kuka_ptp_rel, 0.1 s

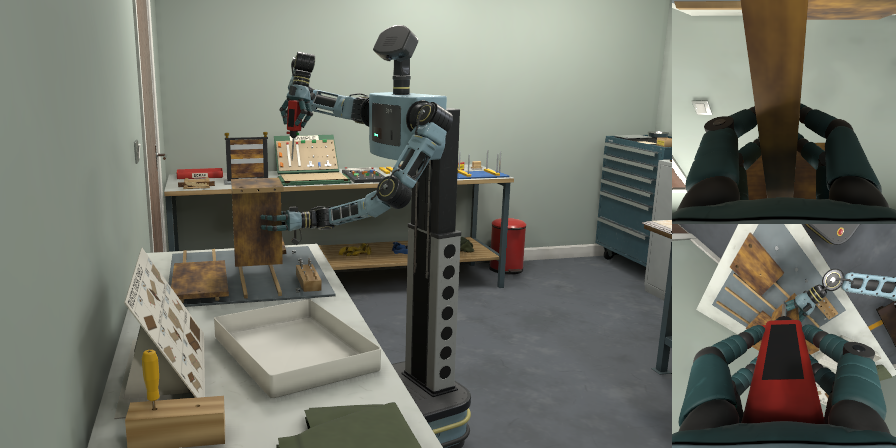R joints 101 54 -64 121 102 -106 -49, 405 -172 526, 24 9 -97, -48 88 -4, 35, tips 19 -26 129, 19 25 130, -19 25 130, -19 -25 130. L joints 30 2 -76 61 -77 -50 27, 569 -85 192, 96 -28 1, 28 96 1, 8, tips 19 9 130, 19 -16 130, -19 -16 130, -19 9 130. Torso joints 864. Base. Camera 1401 2069 759, -45 -86 -24, -89 46 0

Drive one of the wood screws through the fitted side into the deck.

R: PTP_REL {A1 -0.18, A2 -3.86, A3 -1.12, A4 -1.82, A5 -0.27, A6 0.45, A7 0.04}
R: GRIP(20.2)
L: PTP_REL {A1 0.03, A2 -0.06, A3 -0.05, A4 -0.21, A5 -0.09, A6 -0.01, A7 0.20}
L: GRIP(0.0)
